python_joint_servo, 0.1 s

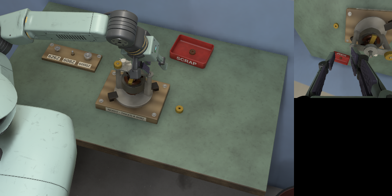R joints -25 109 65 117 87 86 90, 608 -316 188, 38 -32 -87, 20 94 -27, 40. Torso joints 611. Base. Camera -308 -344 1166, 63 3 -78, 8 -100 3
arm.servo_j([-0.432, 1.895, 1.133, 2.047, 1.512, 1.504, 1.577])
arm.gripper.move(0.040)
torso.move(0.611)
base.move(0.000, 0.000, 0.000)

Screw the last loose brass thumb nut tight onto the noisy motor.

arm.servo_j([-0.333, 1.884, 1.184, 2.015, 1.556, 1.499, 1.169])
